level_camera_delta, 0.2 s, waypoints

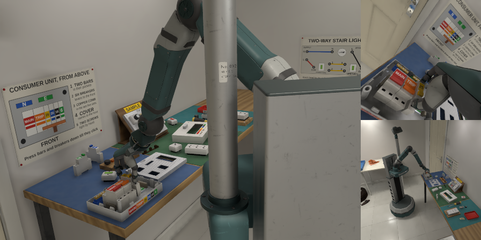R -208 505 983, -2 100 1, -79 -2 61, 25, tips 8 18 123, 15 71 125, 7 45 63. Base. Camera 586, -2 31 95, 100 6 0

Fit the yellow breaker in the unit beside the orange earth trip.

R499507500500500501485t506534490i505468488m500500500
